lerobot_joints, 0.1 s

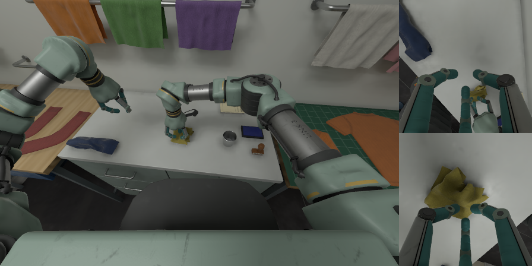R joints 88 -4 -102 75 -119 93 60, 494 101 458, 3 0 -100, -99 14 -3, 24, tips 0 -21 145, 17 10 145, -18 10 145. L joints 73 53 -53 105 122 -128 -91, 532 323 598, 25 -4 -97, 97 -1 25, 34, tips 0 25 147, 22 -12 146, -22 -12 147. Torso joints 347. Base. Head 0 52. Camera 102 3 973, 62 0 -79, 0 -100 0
{"right_j1.pos": 88.2, "right_j2.pos": -3.8, "right_j3.pos": -101.6, "right_j4.pos": 75.4, "right_j5.pos": -118.5, "right_j6.pos": 93.2, "right_j7.pos": 59.8, "right_grip.pos": 17, "right_thumb_x.pos": 0.0, "right_thumb_y.pos": -20.7, "right_thumb_z.pos": 145.2, "right_index_x.pos": 16.6, "right_index_y.pos": 9.9, "right_index_z.pos": 145.3, "right_middle_x.pos": -17.7, "right_middle_y.pos": 10.2, "right_middle_z.pos": 145.0, "left_j1.pos": 72.6, "left_j2.pos": 53.4, "left_j3.pos": -52.9, "left_j4.pos": 104.7, "left_j5.pos": 121.8, "left_j6.pos": -128.3, "left_j7.pos": -91.4, "left_grip.pos": 24, "left_thumb_x.pos": 0.0, "left_thumb_y.pos": 25.1, "left_thumb_z.pos": 146.5, "left_index_x.pos": 21.9, "left_index_y.pos": -12.5, "left_index_z.pos": 146.4, "left_middle_x.pos": -21.6, "left_middle_y.pos": -12.2, "left_middle_z.pos": 146.6, "t1.pos": 346.8, "forward.pos": 0.0, "left.pos": 0.0, "turn_left.pos": 0.0, "pan.pos": -0.1, "tilt.pos": 51.7}

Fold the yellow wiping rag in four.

{"right_j1.pos": 87.3, "right_j2.pos": -3.8, "right_j3.pos": -101.9, "right_j4.pos": 74.6, "right_j5.pos": -118.1, "right_j6.pos": 92.9, "right_j7.pos": 58.6, "right_grip.pos": 15, "right_thumb_x.pos": 0.0, "right_thumb_y.pos": -19.7, "right_thumb_z.pos": 145.2, "right_index_x.pos": 13.6, "right_index_y.pos": 7.9, "right_index_z.pos": 144.3, "right_middle_x.pos": -15.7, "right_middle_y.pos": 9.2, "right_middle_z.pos": 145.0, "left_j1.pos": 72.5, "left_j2.pos": 53.4, "left_j3.pos": -52.8, "left_j4.pos": 104.8, "left_j5.pos": 121.8, "left_j6.pos": -128.3, "left_j7.pos": -91.4, "left_grip.pos": 24, "left_thumb_x.pos": 0.0, "left_thumb_y.pos": 24.9, "left_thumb_z.pos": 146.5, "left_index_x.pos": 22.0, "left_index_y.pos": -12.4, "left_index_z.pos": 146.5, "left_middle_x.pos": -22.6, "left_middle_y.pos": -12.8, "left_middle_z.pos": 146.8, "t1.pos": 346.8, "forward.pos": 0.0, "left.pos": 0.2, "turn_left.pos": 0.0, "pan.pos": -0.1, "tilt.pos": 51.7}
